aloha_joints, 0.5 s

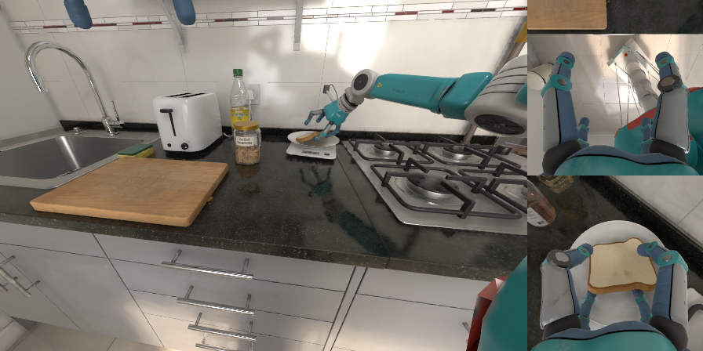R joints 24 60 -6 64 -110 52 -61, 575 -627 79, 69 1 -72, -51 -70 -50, 81, tips 0 -47 123, 47 0 123, 0 47 123, -47 0 123. L joints 109 21 -67 89 -71 96 2, 351 -49 304, 0 0 -100, 0 -100 0, 126, tips 0 73 123, 73 0 123, 0 -73 123, -73 0 123. Torso joints 534. Camera 149 -55 255, 70 -52 -48, -60 -80 0
[1.894, 0.369, -1.174, 1.547, -1.248, 1.677, 0.041, 1.00, 0.000, 0.073, 0.123, 0.073, 0.000, 0.123, 0.000, -0.073, 0.123, -0.073, 0.000, 0.123, 0.424, 1.052, -0.106, 1.115, -1.919, 0.902, -1.068, 0.64, 0.000, -0.047, 0.123, 0.047, 0.000, 0.123, 0.000, 0.047, 0.123, -0.047, 0.000, 0.123, 0.534]

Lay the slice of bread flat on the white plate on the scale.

[1.894, 0.369, -1.174, 1.548, -1.248, 1.677, 0.041, 1.00, 0.000, 0.073, 0.123, 0.073, 0.000, 0.123, 0.000, -0.073, 0.123, -0.073, 0.000, 0.123, 0.401, 1.069, -0.097, 1.153, -1.916, 0.909, -1.046, 0.78, 0.000, -0.056, 0.123, 0.056, 0.000, 0.123, 0.000, 0.056, 0.123, -0.057, 0.000, 0.123, 0.534]
